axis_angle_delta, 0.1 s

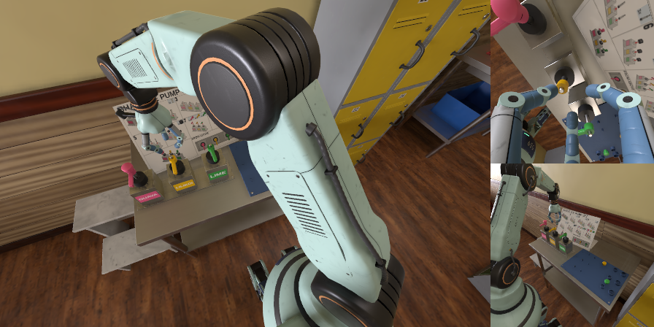R 488 280 232, 0 0 -100, 54 -84 0, 45, tips 0 -31 146, 26 15 147, -26 15 147. Base. Head -21 57. Camera 38 185 703, 51 -20 -84, -36 -93 0

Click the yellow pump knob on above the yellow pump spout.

position: 0.6 -5.3 -0.9; rotation: -0.99 0.14 -0.07 0.3; thumb: 0.0 0.0 0.0; index: 0.0 0.0 0.0
base: 0.0 0.0 0.0
